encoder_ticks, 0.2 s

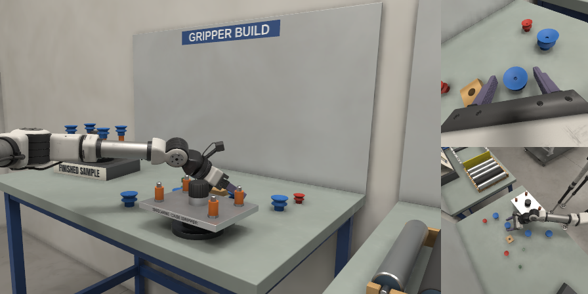R joints -40 88 93 83 114 35 -28, 987 -98 41, 73 -37 -58, -46 -89 0, 76. Torso joints 575. Base. Camera 167 -689 335, 77 61 -16, 62 -78 2
1592,3052,3109,2992,3345,2446,1728,76,575,0,0,2048

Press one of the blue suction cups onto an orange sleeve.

1593,3052,3109,2991,3347,2445,1727,76,575,0,0,2048
